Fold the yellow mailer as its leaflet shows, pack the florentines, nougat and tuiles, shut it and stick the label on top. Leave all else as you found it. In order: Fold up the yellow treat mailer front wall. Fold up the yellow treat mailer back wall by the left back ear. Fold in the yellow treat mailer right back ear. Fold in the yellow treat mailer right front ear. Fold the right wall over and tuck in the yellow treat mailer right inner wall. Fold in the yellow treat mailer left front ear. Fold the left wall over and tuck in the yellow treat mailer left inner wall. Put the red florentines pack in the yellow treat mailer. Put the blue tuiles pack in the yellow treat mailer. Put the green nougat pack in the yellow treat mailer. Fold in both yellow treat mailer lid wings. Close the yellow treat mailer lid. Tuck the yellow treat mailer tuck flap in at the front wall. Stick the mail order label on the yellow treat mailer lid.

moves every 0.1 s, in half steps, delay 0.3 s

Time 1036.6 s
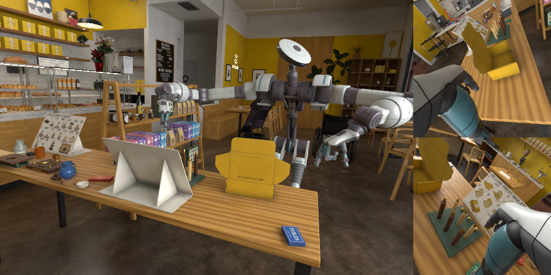C512 R436567624502600500509500400085t521487652i521629653m508555593e486521745 L644582519501600501600499508085t521514652i521371653m508446593e768511570

B509467523
B510464524
B510462526
B511460527
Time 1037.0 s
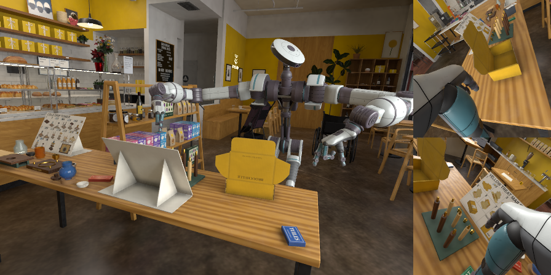C512 R429567616502600501514500401085t521487652i521629653m508555593e474521739 L642582521501600501599499513085t521514652i521371653m508446593e764511578

B511460527
B512460527
B511461527
B511462526
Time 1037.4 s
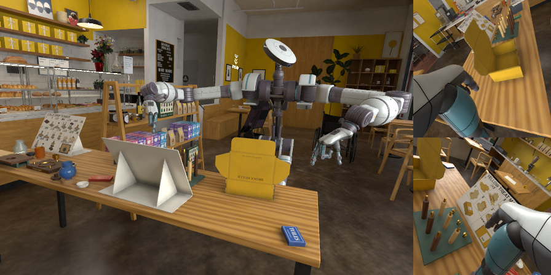C512 R421567604502600501522500402085t521487652i521629653m508555593e456521729 L640582525501600501598499520085t521514652i521371653m508446593e758511591

B510464525
B510467523
B508470521
B507473518
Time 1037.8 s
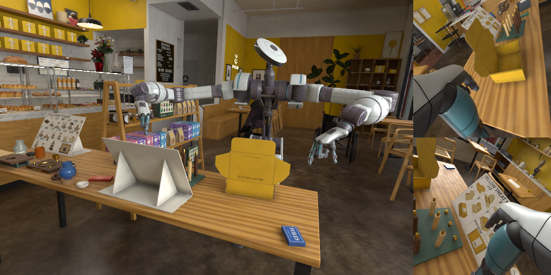C512 R412568590502600501529500404085t521487652i521629653m508555593e439521718 L637582528501600501596499528085t521514652i521371653m508446593e750511602

B506477516
B505481513
B504486509
B503491506
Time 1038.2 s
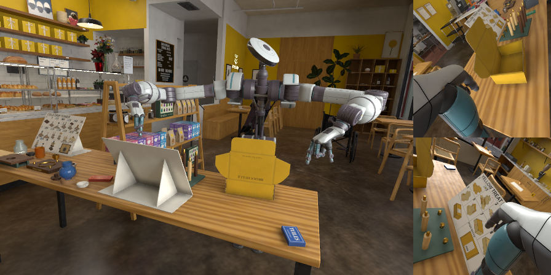C512 R407568579502600501535500406085t521487652i521629653m508555593e426521708 L635582530501600501594499533085t521514652i521371653m508446593e743511611

hold
hold
hold
hold
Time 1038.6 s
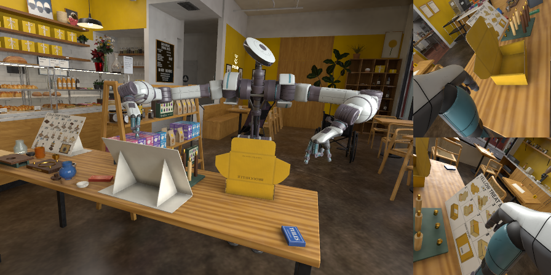C512 R404568573502600501537500407085t521487652i521629653m508555593e419521703 L633582531501600501593499536085t521514652i521371653m508446593e739511616

hold
hold
hold
hold
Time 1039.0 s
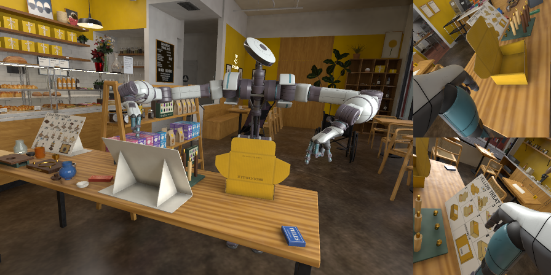C512 R405567573502600501537500407085t521487652i521629653m508555593e419521703 L634582531500600501593499536085t521514652i521371653m508446593e739511616

hold
hold
hold
hold
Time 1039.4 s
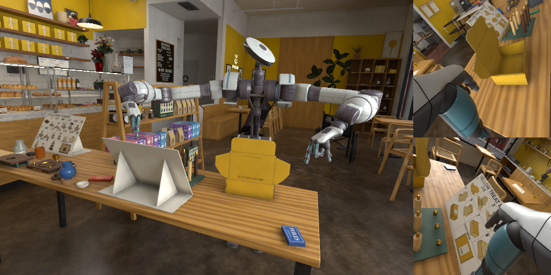C512 R405568573502600501537500407085t521487652i521629653m508555593e419521703 L634582531500600501593499536085t521514652i521371653m508446593e739511616

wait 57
Ri501500500m500500505
Ri504501500m499504524
Ri507501501m498530550
Ri507501501m498558552
Rm499568534
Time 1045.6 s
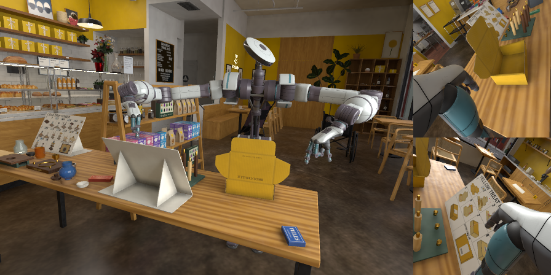C512 R405568573502600501537500407085t521486652i522629653m508554596e419521703 L634582531500600501593499536085t521514652i521371653m508446593e739511616

hold
Rm500523501
hold
hold
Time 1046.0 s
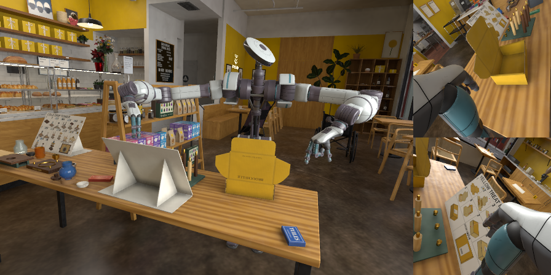C512 R405568573502600501537500407116t521486652i530629654m506617655e419521703 L634582531500600501593499536085t521514652i521371653m508446593e739511616

hold
Lt500501500i501498500
Lt500508497i502490496m499497511
Lt500518491i505485492m498470538
Lt503525484i507475482m497425545
Lt501522482i506482485m498410528
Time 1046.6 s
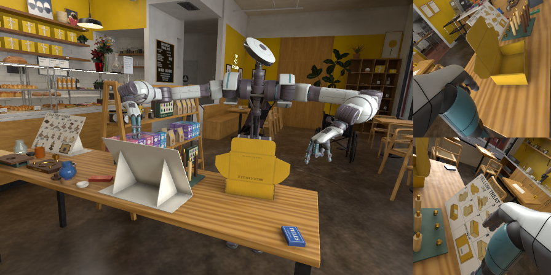C512 R405568573502600501537500407119t521486652i530628654m506630655e419521703 L634582531500600501593499536086t521514652i521370652m508446593e739511616

Lt502513488i504485487m500431503
Lt498506493i502493493m500467493
Lm500483492
hold
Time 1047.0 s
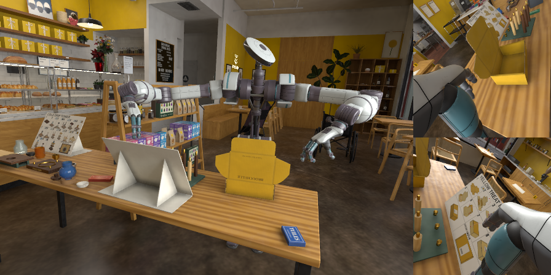C512 R405568573502600501537500407119t521486652i530628654m506630655e419521703 L634582531500600501593499536119t523539637i528347638m505379642e739511616

hold
hold
hold
hold
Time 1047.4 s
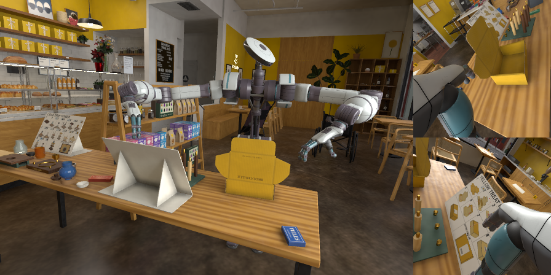C512 R405568573502600501537500407119t521486652i530628654m506630655e419521703 L634582531500600501593499536119t521544630i530340631m506341632e739511616

hold
R458506498500510500500t500506502i500499501m500499500 L490504461500486500500t500499500i500502501m500501501
R415510496499520502500t500510502i500495501m500496500 L481508419500472500500t500495503i500506505m500504504
R387516495499524502500t500512501i500492501m500492500 L475512396500464500500t500492508i500509508m500508508
R388518493499524502500t500512500i500490500m500490500 L473512395498464499500t500490510i500510510m500510510e454502444
R392516494499524502500t500509500i500490500m500489500 L475510396498464499500t500488509i500511509m500511509e450500442
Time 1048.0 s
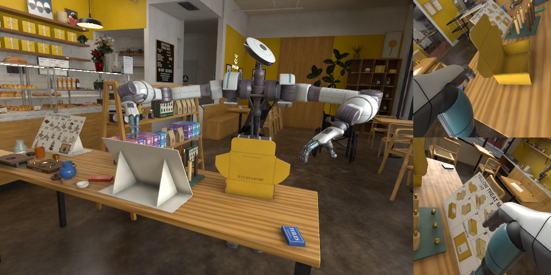C512 R400568573502600501533500406119t521489653i530627654m506630655e419521702 L633582527500600501591499542119t521544630i530341631m506340632e738511615

R398514496499524504500t500503500i500490500m500489500 L476506399498462499500t500489507i500511508m500511508e448500444
R413524493499522504500t500504500i500496500m500495500 L475510400498462499500t500492505i500511508m500511508e443506444
R432538489499518504500i500497500m500495500 L471510401496464499500i500511508m500511508e441504446
R455558484499510502500i500500499m500499500 L463516405496464499500t500497502m500511507e436506446
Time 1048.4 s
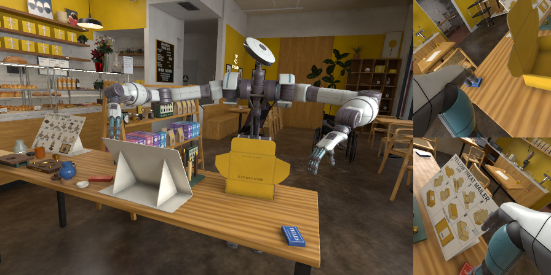C512 R377571572502600500517500402092t522503654i530615655m506617655e420524697 L628584506500600502578499563119t521532641i530354643m506352643e729512603

R471574481t500509500i500495500m500497500 L455518410496464499500t500498501i500506503m500505503e429508443
R484580478t500500499i500499500 L447518416498466499500t500496503i500504502m500504502e422510443
R490578480t500498500 L440520422498468499500t500494504e417510446
R496552488i500502500 L434524428496470499500t500496502i500503501m500502501e412512448
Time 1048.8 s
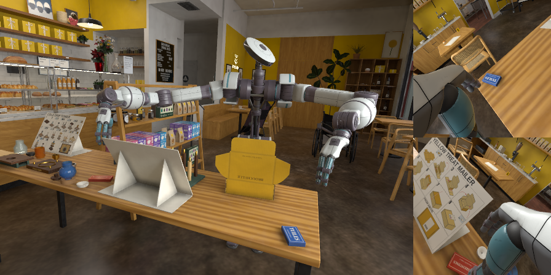C512 R365580570501600500508500400084t522506653i530610654m506612655e422527689 L622587487500600502559499581119t521524646i530366652m506366653e716514591

R499520496 L426524434496470499500t500491502i500506502m500504501e405514450
L422528439498470499500t500496501i500500499m500500499e396516451
L417528440498470499500i500498499m500499499
L416528437496470499500
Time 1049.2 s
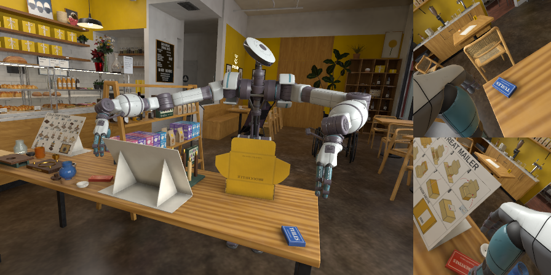C512 R363593566501600500507500400084t521506653i530610655m506610655e424532682 L609591471499600501540499592119t521518650i530370653m506369654e700516580

L415530439497470497500m500499500
L415530439497472497500
L422528445496472499500e363516474
L449518465496482499500
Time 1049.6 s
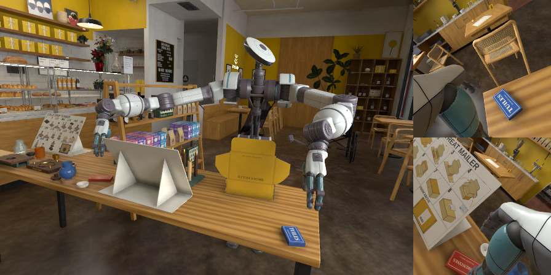C512 R364593567500600500507500400084t521506653i530610655m506610655e424532682 L593596459499600501520499598119t521515651i530369653m506368653e677519571

hold
L499498497
hold
L500502500500500500500
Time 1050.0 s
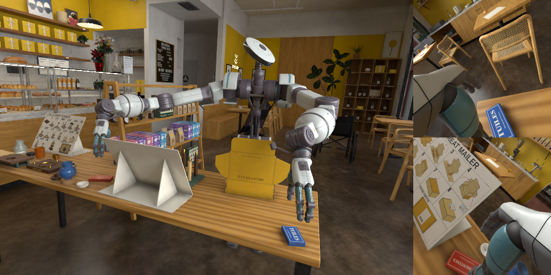C512 R363593566500600500507500400084t521506653i530610655m506610655e424533682 L580601450500600501504499600119t521515651i530369653m506368653e653523566

hold
hold
L500500500
hold
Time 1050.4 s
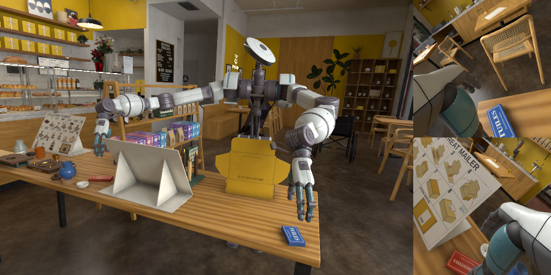C512 R364592566500600500507500400084t521506653i530610655m506610655e424532682 L581600450500600500504500600119t521515651i530369653m506368653e652523566

L503500497
hold
L501500498
hold
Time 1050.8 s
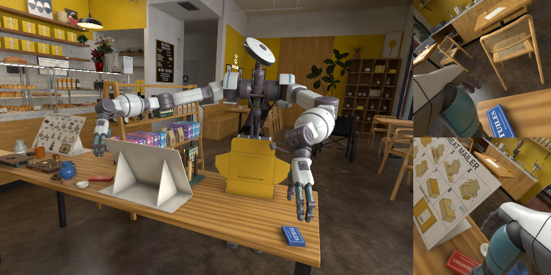C512 R364593567500600500507500400084t521506653i530610655m506610655e424532682 L580600450500600500504500600119t521515651i530369653m506368653e652523566

hold
hold
R498526499t500503500i500497500m500497500 L500530500
R497552497t500502500i500499500m500499500 L501562498
R497572497t500506500i500497500m500498500 L499586497
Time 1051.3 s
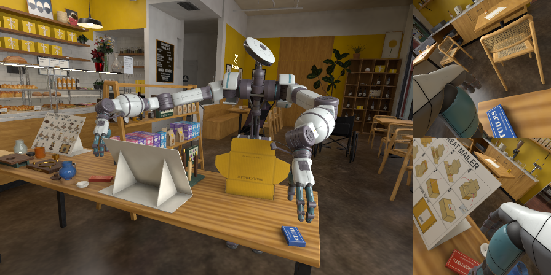C512 R363593567500600500507500400084t521506653i530610655m506610655e424532682 L581600449500600500504500600119t521515651i530369653m506368653e652523566

R496570494500502500500t500501500i500499500 L498580493
R494568498t500501500i500498500 L499572496
R496564499i500499500m500499500 L502564501e470530507
R496562499 L500554500
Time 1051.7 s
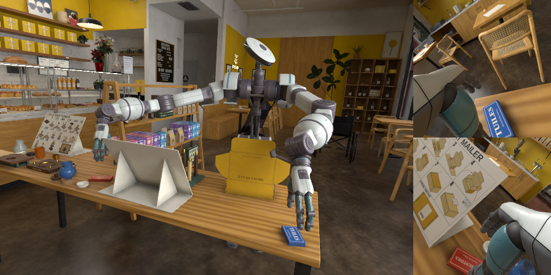C512 R363601566500600500508500400080t521508653i530608655m506609655e426536679 L581610449500600500504500600119t521515651i530369653m506368653e648529567

R499562497 L500546500
R499560497 L500532500
R498552499e512512479
R500544500
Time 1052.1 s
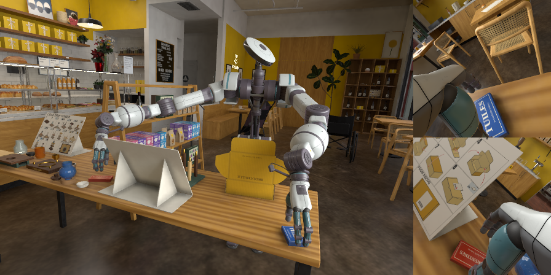C512 R362614566500600500507500400077t521509653i530607655m506607655e429541674 L581623448500600500504500600119t521515651i530369653m506368653e642535568

R499536502
R500526500 L499500502
hold
hold
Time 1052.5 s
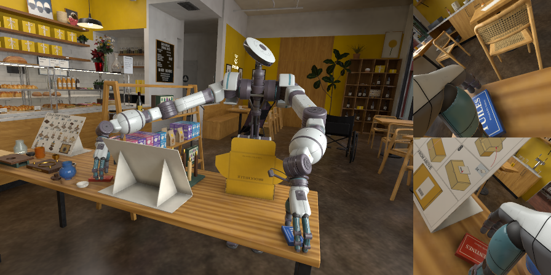C512 R362625566500600500507500400077t521509653i530606655m506607655e432545669 L581627448500600500504500600119t521515651i530369653m506368653e640538569

Rt500501500i500499500m500498500 Lt500500501m500501501
Rt500504500i500495500m500495500 Lt500497502i500504502m500505501
Rt500507500i500492500m500492500 Lt500493502i500507502m500508501
Rt500510500i500490500m500490500 Lt500490502i500510502m500510501
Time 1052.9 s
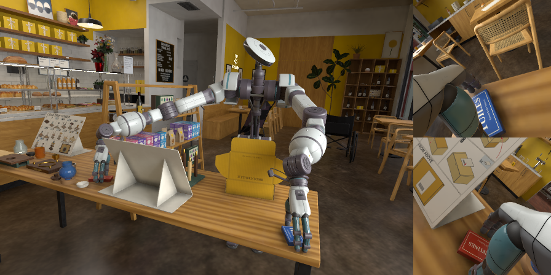C512 R362628565500600500507500400077t521509653i530606655m506607655e433546667 L580628448500600500504500600119t521515651i530369653m506368653e640538569

Rt500511500i500489500m500489500 Lt500488501i500510500m500511500
Rt500510500i500494500m500494500 Lt500488501i500509500m500511500
Rt500508500i500495500m500495500 Lt501500501i500509500m500510500
Rt500499500i500498500m500499500 Li500500501m500499500
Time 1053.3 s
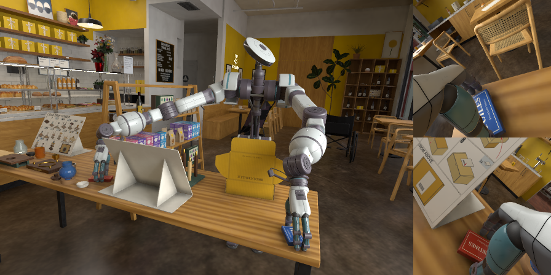C512 R362628566500600500507500400063t522516654i529599655m506599655e433546667 L581627449500600500504500600114t521510653i530376655m506375655e640538569

Rt500502499i500496499m500498499 Lt500501500i500501501m500499500
Rt500506499i500494499m500497499 Lt500493502i500502501m500499500
Rt501509499 Lt500491501i500506500m500503500
Rt501510498i500493499m500496499
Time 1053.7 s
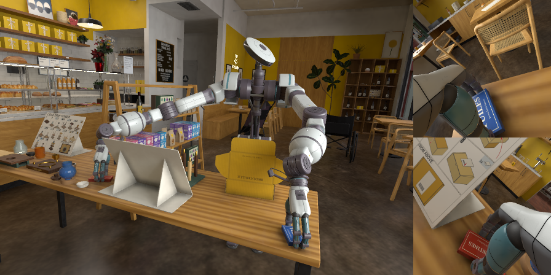C512 R362628566500600500507500400052t522521654i529593655m506594655e433546667 L581627448500600500504500600100t522506654i530385655m506385655e640538569

hold
Rm500495499 Li500505500
Lt500494500m500503500
Li500505500
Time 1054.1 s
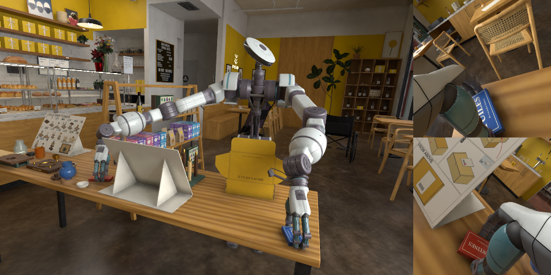C512 R362628566500600500507500400051t522521653i530592655m506593654e433546667 L581627448500600500504500600097t521502655i530385655m506384654e640538569

hold
Lt500492501i500507501m500504500
hold
hold
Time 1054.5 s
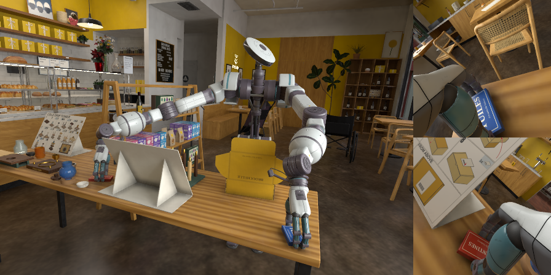C512 R362628566500600500507500400050t522521653i530591654m506592654e433546667 L580627448500600500504500600096t521502654i530386655m506385654e640538569

R500462500 L500462500
R500424500 L500422500
R499396502 L504392499e547440487
R501400504 L509400505e546442490
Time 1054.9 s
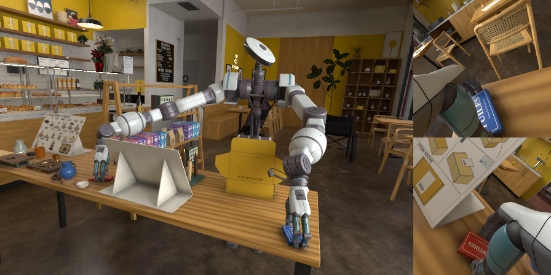C512 R362628566500600500507500400050t522521653i530591654m506592654e433546667 L580627448500600500504500600095t521502654i530387655m506386654e640538569

R499402502 L523414506500506500500e559450495
R501406498 L540426507502514501500e574460500
R501404498 L561438513502526501500e595468507
R506404502 L580448519502534501500e607476516
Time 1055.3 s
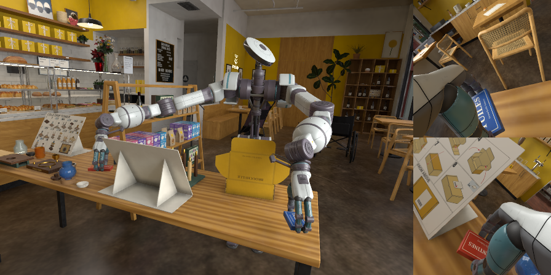C512 R362611566500600500506500400050t522521653i530591654m506592654e428540675 L581610449500600499504501600095t521502654i530387655m506386654e649528567

R514410509500500500500 L595456526499540502500e617484524
R524422515 L600460530499542502500t501491501i500506500e612488530
R542446525500494500500 L594468539502542501500e608492537
R558462533500486500500 L587472549502542501500e601496539
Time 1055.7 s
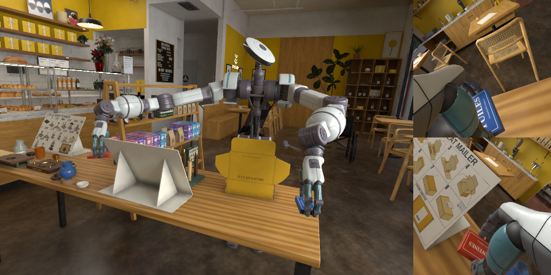C512 R362592565500600500507500400050t522521653i530591654m506591654e425532680 L592598451501600500520500598095t521502654i530387655m506386654e666521568

R576482543501482498500 L578480563502542501500e601500546
R589490550501482498500 L572480574501542503500e599500551
R598498553501482498500 L564486584501542503500e594502554
R598496553499482497500 L560490591502542501500e587502555
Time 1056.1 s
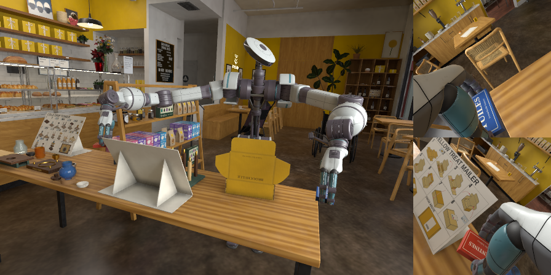C512 R370580570499600500511500401050t522521653i530591654m506591654e421527692 L610591459501600499547500588095t522502654i530387655m506386654e688519575

R598498553499482497500 L550496594502540501500e576504554
R596498552501484498500 L540500592502540501500e567504551
R596500552501482496500 L529506593502542501500e556506547
R598500547501482496500 L520514594503542499500e547510542
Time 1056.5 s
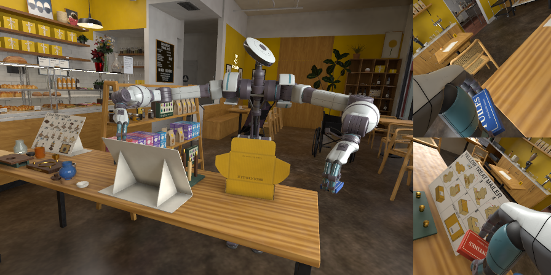C512 R389578580499600500523500403050t522521653i530591654m506591654e419521709 L624588475500600499570501571095t522502654i530387655m506386654e708519585

R598496534501482498500 L508516594502542501500e538508537
R602502523501482498500 L497524594504542501500e530510529
R602500506501482498500 L489526592504542501500
R603502491501482496500 L487528591503542499500
